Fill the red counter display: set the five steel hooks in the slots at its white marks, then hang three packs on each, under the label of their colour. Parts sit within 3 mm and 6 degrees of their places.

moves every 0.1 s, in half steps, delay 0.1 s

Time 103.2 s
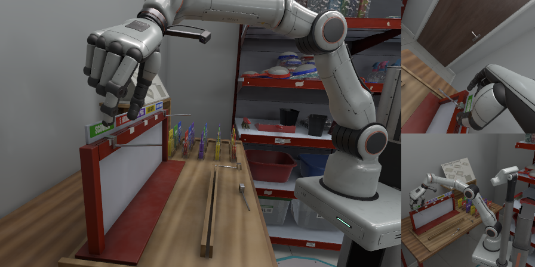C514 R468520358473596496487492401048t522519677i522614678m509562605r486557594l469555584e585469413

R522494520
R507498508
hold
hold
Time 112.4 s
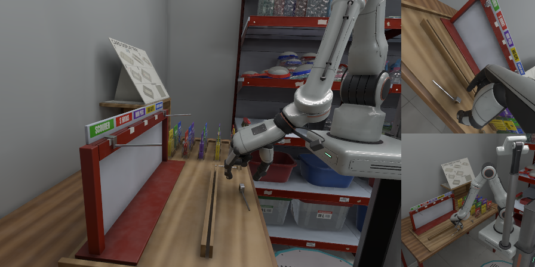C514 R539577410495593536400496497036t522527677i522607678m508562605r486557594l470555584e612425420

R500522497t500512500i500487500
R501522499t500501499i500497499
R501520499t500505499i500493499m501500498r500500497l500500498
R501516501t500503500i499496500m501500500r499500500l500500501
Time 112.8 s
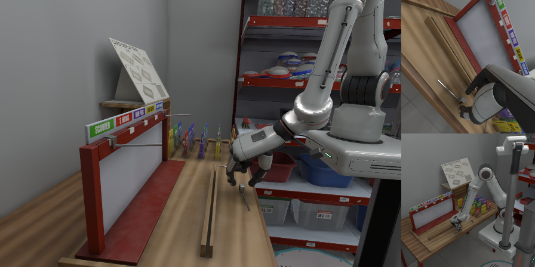C514 R539582409495593536400496496022t522536676i522597678m509562605r486557594l470555584e608428417

R501510501t500503500i500496500r500500499l500501500
R501504501t500506499i500493499m500500497r500501497l500501498
Rt500499500i500499500m499500501r500500501l501500500
Rt500503499i500496499m499500500r499500500l500499500
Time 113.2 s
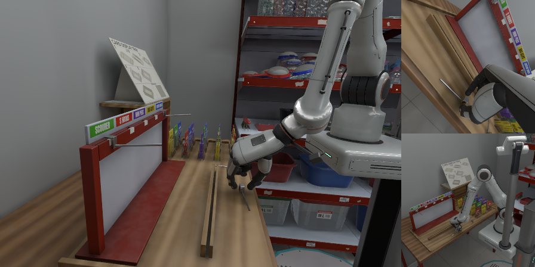C514 R539584409495593536400496496012t522542676i522590677m509562603r486557591l470556583e607429416

Rt499498501i499503501m500500503r500500503l500499502
Rt500500501i500499501r500500501l500500501
Rt500502501i500498501
Rt500505500i500494500
Rt500505500i500493500
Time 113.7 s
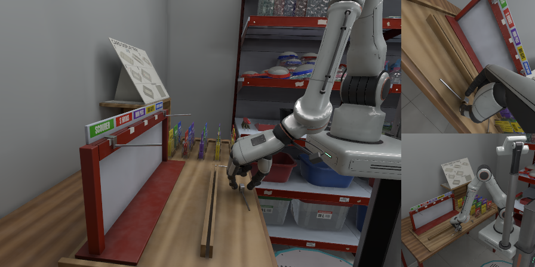C514 R539584409495593536400496496011t522543677i522589679m509562606r486557594l470555585e607429416

Rt500505500i501493500
Rt500504500i501493500
Rt500504500i501493500
Rt500504500i501493500
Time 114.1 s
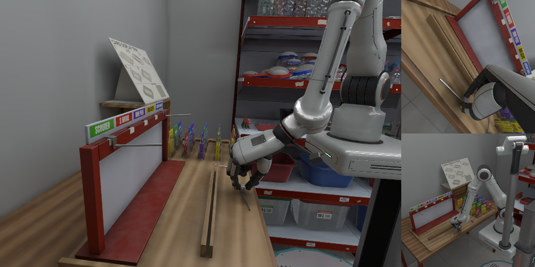C514 R539584409495593536400496496002t522548677i523581679m509562606r486557594l470555585e607429416

Rt500502499i501496498
Rt500507498i501492497m500500497r500500498l501500498
Rt501512496i502489495m500499495r500500496l501501496
Rt501513496i501488496r500500496
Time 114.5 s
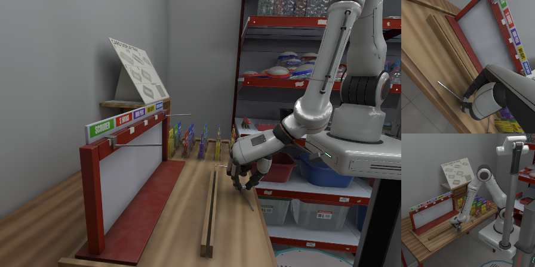C514 R539584409495593536400496496000t521549677i523579678m509561603r486557592l470556583e607429416

Rt502513496i502487496m500500495r500500496l501501496
Rm500500495r500500496l501501496
Rr500501496
Rm500500496r500501496l500501497
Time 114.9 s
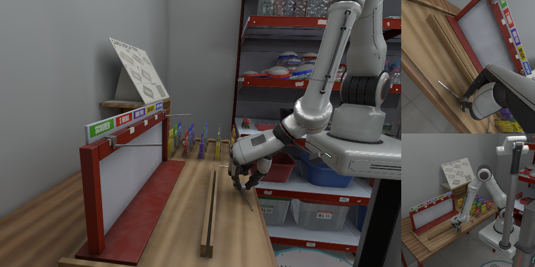C514 R539584409495593536400496496000t522550676i523579679m509561597r486557587l470557578e607429416

Rm500500496r500501496l500501497
hold
R500492503m500500496r500501496l500501497
R499482501500498500500
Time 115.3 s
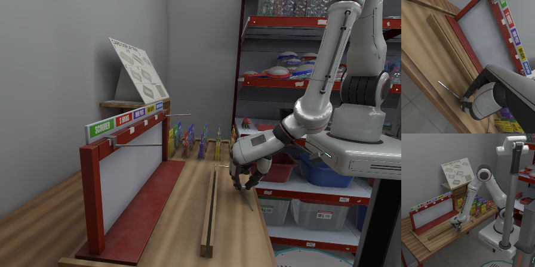C514 R539583409495593536400496496000t522549676i523579679m509561593r486558583l470558575e607429416

R496458498499490499500m500501497r499501497l500501498
R488436495497480497500
R472418487496472498500m500502498r499502499
R457410479495464497500
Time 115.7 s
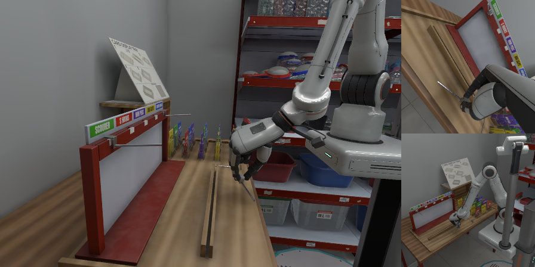C514 R535571407491594533402496483000t522549676i523579679m509563590r486559580l469559573e617422426

R446412476496462496500
R442422477496464496500
R449440479495472497500
R461456484496480498500
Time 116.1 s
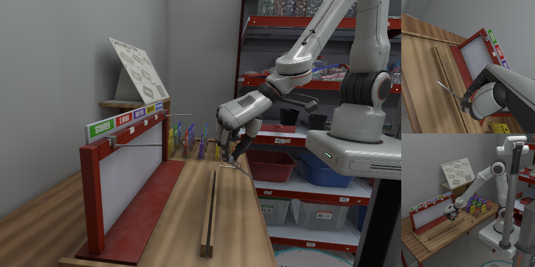C514 R523554402485595528410499457001t522549676i523579679m509564589r485560580l469559573e625419434

R470466487496482498500
R471468488497484500500
R474472491497488500500
R481480493499490499500
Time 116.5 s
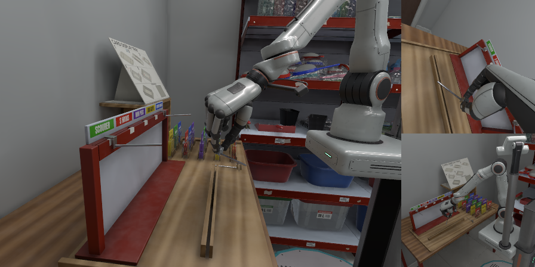C514 R516548398483595525415499447001t522549676i523579679m509564589r485560580l469559573e625419435

R482482495499490499500
R482482495499490499500
R479480495497490500500
R481482493497490500500
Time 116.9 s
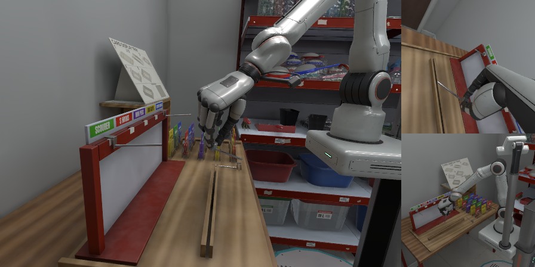C514 R511543396482596522420499440001t522549676i523579679m509564589r485560580l469559573e623419435

R482482495499490499500
R476480492500488500500
R472478490499486499500
R471478488499486499500
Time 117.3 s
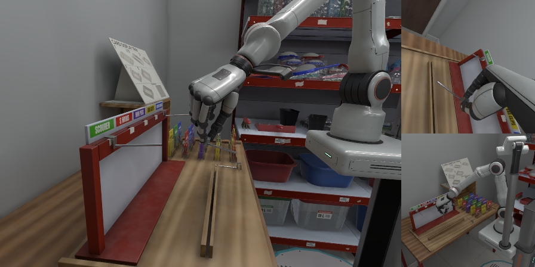C514 R506540395481596521425500434001t522549676i523579679m509564589r485560580l469559573e620420435

R463472485499482499500
R450464480497476497500
R435456475496470496500
R421454471496464496500
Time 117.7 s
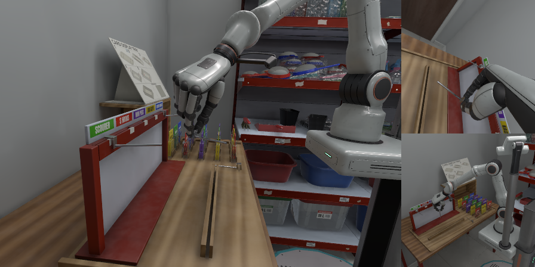C514 R495532389480597517438501421001t522550676i523579679m509564589r485560580l469559573e612423434

R412454471496462496500
R414460472496464496500
R419466476499466496500
R425474479499468496500
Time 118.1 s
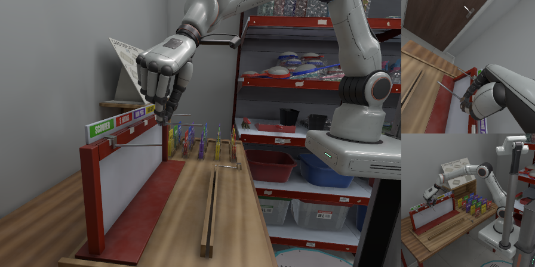C514 R476524382480597511463503407001t522550676i523579679m509564589r485560580l469559573e592433431

R432488483497470497500
R444500491499474499500
R465508497499486499500
R484508501497494500500
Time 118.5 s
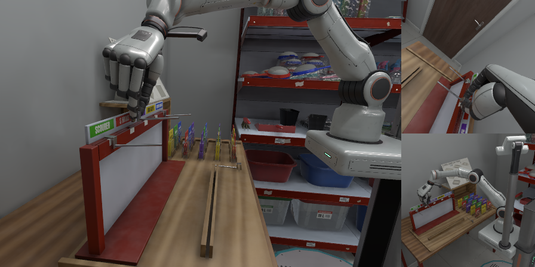C514 R463523379481598507481504402001t522550676i523579679m509564589r485560580l469559573e577448429

R497502503
hold
hold
hold
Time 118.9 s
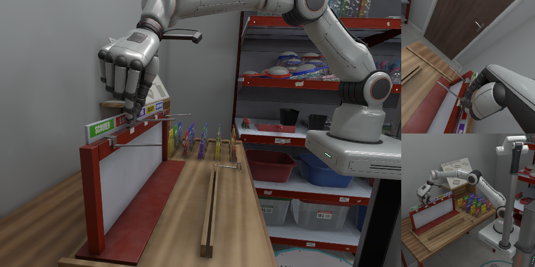C514 R462524379481598506482503402001t522550676i523579679m509564589r485560580l469559573e576448429

R500498503
R500500503501500499500
R500502503503498497500
R499506501502498496500
R496506501502498496500
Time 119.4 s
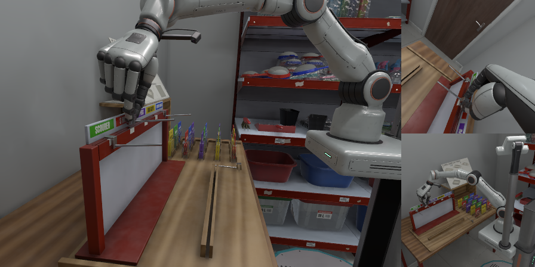C514 R462524379482598507483504402001t522550676i523579679m509564589r485560580l469559573e574451429

R499508501t503512497r500501499
R501508501
R504508502500500500500
R503508503
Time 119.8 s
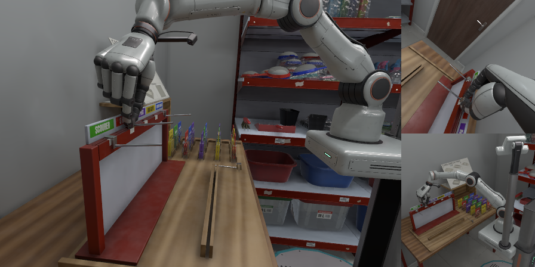C514 R461527379484598508483505402001t522549676i523579679m509564589r486561580l469559573e572453428

R501508501
R501506501
R503508503
R501498501
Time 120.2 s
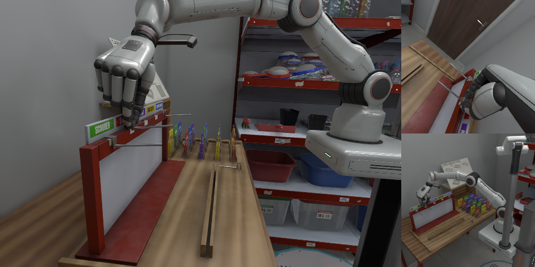C514 R461528379484598508483505402001t523549677i523578678m509564589r486561579l469559573e572453428

R503498503
hold
hold
hold
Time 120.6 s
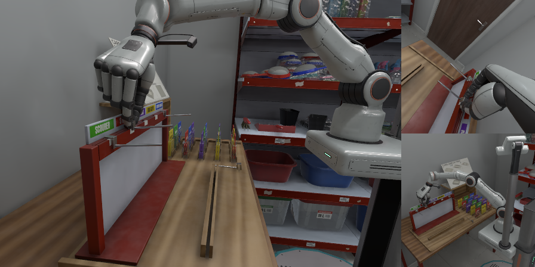C514 R461528379484598508483505402001t523549677i523578678m509564589r486561579l469559573e572453428

hold
Ri501489496
Rt501506498i501495498
Rt500499500i501500500
Ri500501500
Rt500499500i500502500
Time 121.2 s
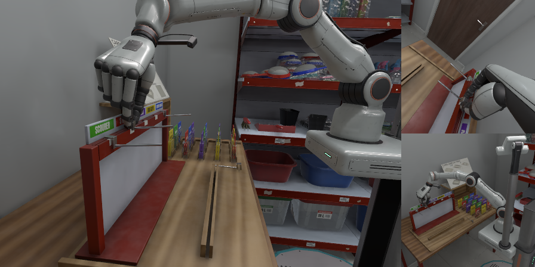C514 R461528379484598508483505402003t522547677i524579678m509564589r486561579l469559573e572453428

Rt500499500i499503500
Rt500497500i499504500
Rt500491500i498513500m500500503r500497504l500500503
Ri498515500m500498510r500497509l501497507
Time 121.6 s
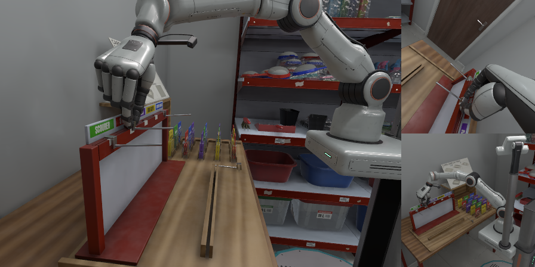C514 R461528379484598508483505402006t522545677i523581678m509564589r486561580l469559573e572453428

Rt499496500i498515500m500499507r500498506l500498505
Rt499502500i498510500m499499510r500499504l501498507
Rm499500508r500500503l501499506
Ri499502500l501498504
